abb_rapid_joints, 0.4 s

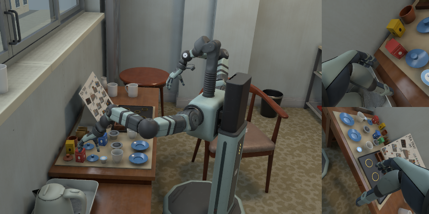R joints 158 53 73 127 67 -41 -51, 334 -159 924, -11 -14 -98, 64 75 -18, 81, tips 13 -10 103, 18 89 104, 3 90 105, -11 90 102. L joints 160 76 24 100 64 12 -48, 472 502 750, -1 0 -100, -90 -44 1, 76, tips 13 5 104, 18 -84 106, 3 -84 105, -10 -85 102. Torso joints 482. Base. Camera -547 1578 1678, 45 -79 -42, -86 -51 4
T_ROB_R: MoveAbsJ [157.8,52.9,72.9,127.1,67.0,-41.4,-51.4], vmax, fine, tool0;
T_ROB_R: g_MoveTo 80.6;
T_ROB_R: Set_thumb [12.5,-10.4,103.3];
T_ROB_R: Set_index [17.8,89.0,104.3];
T_ROB_R: Set_middle [3.3,89.6,105.3];
T_ROB_R: Set_ring [-10.5,89.9,102.2];
T_ROB_L: MoveAbsJ [160.1,76.4,23.6,100.4,63.7,11.7,-48.1], vmax, fine, tool0;
T_ROB_L: g_MoveTo 76.2;
T_ROB_L: Set_thumb [12.8,5.2,104.4];
T_ROB_L: Set_index [17.6,-83.6,105.6];
T_ROB_L: Set_middle [3.5,-83.6,105.2];
T_ROB_L: Set_ring [-10.4,-84.6,102.1];
Set_torso [482.0];
Set_base [0.0,0.0,0.0];

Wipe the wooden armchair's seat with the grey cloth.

T_ROB_R: MoveAbsJ [157.6,53.0,72.8,127.4,66.9,-41.1,-51.3], vmax, fine, tool0;
T_ROB_L: MoveAbsJ [150.6,83.8,31.5,84.6,61.9,15.8,-58.8], vmax, fine, tool0;
T_ROB_L: g_MoveTo 76.0;
T_ROB_L: Set_thumb [12.8,5.4,104.4];
T_ROB_L: Set_index [17.6,-83.3,105.5];
T_ROB_L: Set_middle [3.4,-83.4,105.2];
T_ROB_L: Set_ring [-10.5,-84.9,102.1];
Set_torso [484.0];
Set_base [-0.2,0.0,0.0];
